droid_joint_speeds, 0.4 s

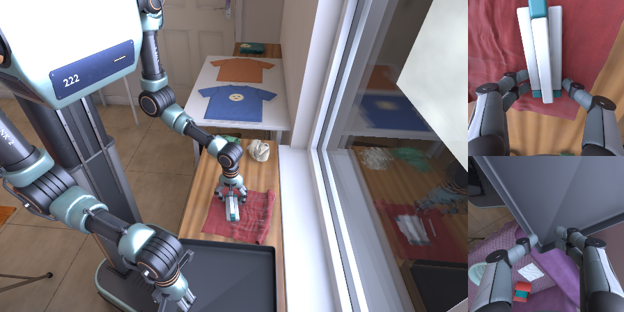R joints 2 -4 88 -3 -90 1, 425 -214 117, 0 0 -100, 100 -2 0, 26, tips 0 -22 145, 12 21 147, -12 21 147. L joints -6 -3 78 -4 -70 25, 359 218 17, 2 1 -100, -92 -40 -2, 52, tips 0 35 145, 12 -34 147, -12 -34 147. Torso joints 873. Base. Camera 674 -385 846, -34 67 -66, 89 46 1

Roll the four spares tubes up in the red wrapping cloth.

[0.00, 0.00, 0.00, 0.00, 0.00, 0.00, 0.79, 0.000, 0.000, 0.000, 0.000, 0.000, 0.000, 0.000, 0.000, 0.000, 0.03, -0.01, 0.01, 0.01, -0.07, 0.10, 0.51, 0.000, 0.013, 0.000, 0.000, -0.012, 0.000, 0.000, -0.011, 0.000, 0.000, 0.000, 0.000, 0.000]
